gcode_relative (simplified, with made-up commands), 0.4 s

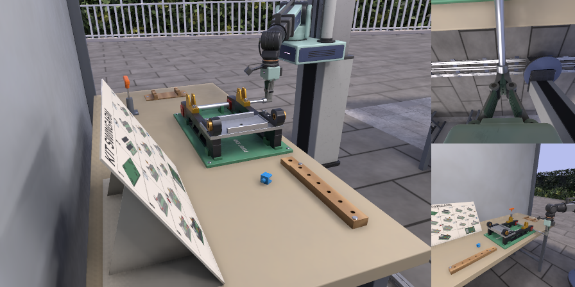R 412 447 842, 0 0 -100, -1 -100 0, 0. Base. Camera 1019 1576 1237, -28 -86 -43, -95 33 -3

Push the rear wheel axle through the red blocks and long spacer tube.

G91 G1 X43.1 Y0.0 Z0.3 A0.0 B0.0 C0.0 S0.1
